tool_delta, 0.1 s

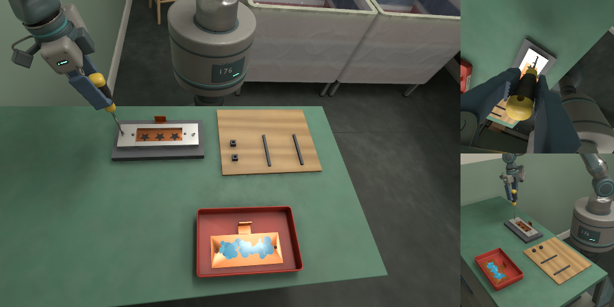R -250 420 401, 21 98 2, -34 6 94, 31. Base. Camera 604, 9 85 52, 99 -11 0

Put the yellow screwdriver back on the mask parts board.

R488497486500500503469 B500500500
